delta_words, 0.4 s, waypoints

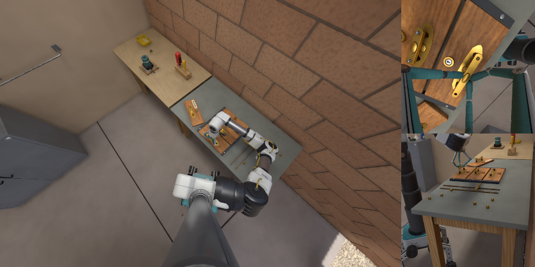R 95 1088 365, 0 100 -2, -73 -1 -68, 12, tips 0 -18 166, 7 7 165, -7 7 165. Base. Camera 1124, 0 93 36, 100 0 0

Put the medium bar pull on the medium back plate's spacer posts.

R down 13 tipaway 0 close 12t500506497i498495497m502496498 B500500500
